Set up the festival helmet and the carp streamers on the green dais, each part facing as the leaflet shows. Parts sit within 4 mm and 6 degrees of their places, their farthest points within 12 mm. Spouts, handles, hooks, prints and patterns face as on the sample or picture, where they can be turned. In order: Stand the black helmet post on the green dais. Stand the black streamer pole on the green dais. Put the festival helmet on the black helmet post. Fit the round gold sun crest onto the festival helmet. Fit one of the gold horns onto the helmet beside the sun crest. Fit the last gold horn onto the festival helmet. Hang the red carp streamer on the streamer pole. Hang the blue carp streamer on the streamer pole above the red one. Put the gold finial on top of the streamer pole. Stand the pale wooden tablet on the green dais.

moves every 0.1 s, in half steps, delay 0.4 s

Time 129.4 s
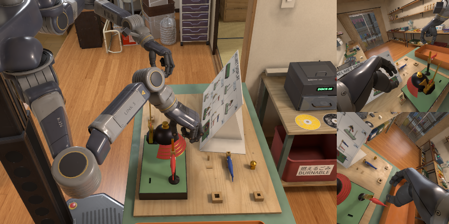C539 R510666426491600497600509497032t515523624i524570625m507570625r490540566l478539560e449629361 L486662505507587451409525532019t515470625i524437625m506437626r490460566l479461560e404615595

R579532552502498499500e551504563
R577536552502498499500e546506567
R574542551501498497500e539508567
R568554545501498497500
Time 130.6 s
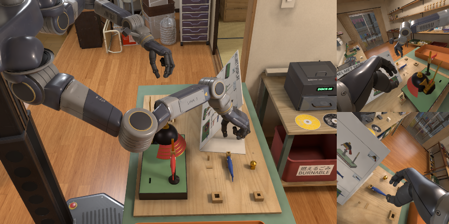C539 R551700455489599500599511501032t515523624i524570625m507570625r490540566l478539560e473638399 L486662506507587451409525532019t515470625i524437625m506437626r490460566l479461560e404615595

hold
R497502499
hold
R497498499
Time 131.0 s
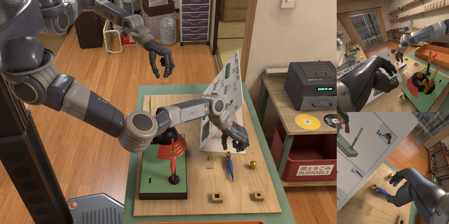C539 R552714456489599500599511501032t515523624i524570625m507570625r490540566l478539560e472643404 L486662506507587451409525532019t515470625i524437625m506437626r490460566l479461560e404615595

Re505490503
Re513472500
R497498499e520456502
Re518454504
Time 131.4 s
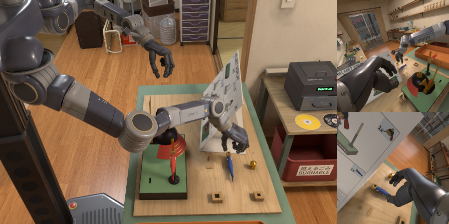C539 R552714456490599500599510501032t515523624i524570625m507570625r490540566l478539560e472643404 L486662506507587451409525532019t515470625i524437625m506437626r490460566l479461560e404615595

Re518456509
Re514458510
Re513458514
Re513458519
